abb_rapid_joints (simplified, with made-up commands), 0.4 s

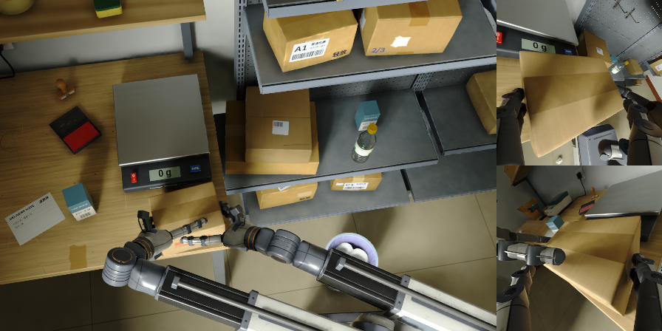R joints -64 94 153 -4 -31 121, 404 537 343, 42 78 -45, 69 -60 -40, 126, tips 0 -75 145, 12 82 143, -12 81 143. L joints 70 99 170 52 -108 34, 407 605 355, 63 -46 -63, -17 -87 47, 126, tips 0 75 145, 12 -84 142, -12 -84 142. Torso joints 431. Camera -76 479 1680, 43 -4 -90, -5 -100 2
T_ROB_R: MoveAbsJ [-64.0,93.5,152.9,-3.9,-30.5,120.8], v10, fine, tool0;
T_ROB_R: g_MoveTo 126.1;
T_ROB_R: Set_thumb [0.0,-75.2,145.4];
T_ROB_R: Set_index [11.5,81.7,143.2];
T_ROB_R: Set_middle [-11.5,81.3,143.0];
T_ROB_L: MoveAbsJ [69.6,98.8,170.3,51.8,-107.8,33.8], v10, fine, tool0;
T_ROB_L: g_MoveTo 126.1;
T_ROB_L: Set_thumb [0.0,75.2,145.4];
T_ROB_L: Set_index [11.5,-83.5,142.2];
T_ROB_L: Set_middle [-11.5,-83.6,142.0];
Set_torso [431.1];

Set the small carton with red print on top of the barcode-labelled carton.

T_ROB_R: MoveAbsJ [-63.7,94.8,154.7,-1.5,-31.3,118.8], v30, fine, tool0;
T_ROB_R: g_MoveTo 125.3;
T_ROB_R: Set_thumb [0.0,-74.9,145.6];
T_ROB_R: Set_index [11.5,67.4,148.8];
T_ROB_R: Set_middle [-11.5,67.1,149.3];
T_ROB_L: MoveAbsJ [69.4,99.9,173.6,52.7,-109.4,35.1], v40, fine, tool0;
T_ROB_L: g_MoveTo 124.5;
T_ROB_L: Set_index [11.5,-64.9,149.3];
T_ROB_L: Set_middle [-11.5,-64.6,149.7];
